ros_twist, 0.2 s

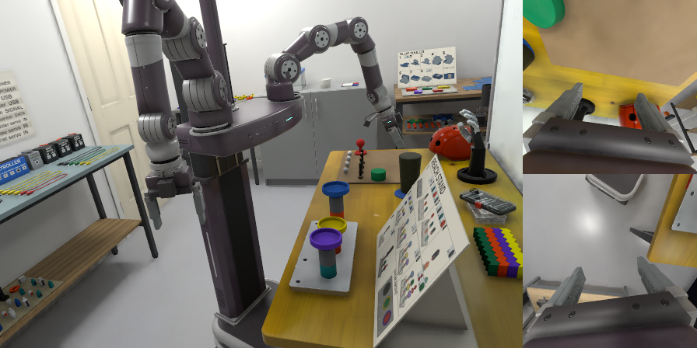R 174 -443 982, 0 -1 -100, 78 62 -1, 94. L 344 573 862, 37 14 -92, -34 94 0, 94. Base. Camera 815 -874 1364, -61 70 -37, 78 61 -13

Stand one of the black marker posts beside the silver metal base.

right_twist: {linear: {x: 0.007, y: 0.011, z: 0.004}, angular: {x: -0.01, y: 0.01, z: 0.00}}
right_gripper: {position: 0.094}
left_twist: {linear: {x: 0.007, y: 0.012, z: -0.009}, angular: {x: -0.01, y: 0.01, z: -0.01}}
left_gripper: {position: 0.094}
cmd_vel: {linear: {x: -0.041, y: -0.070}, angular: {z: 0.00}}
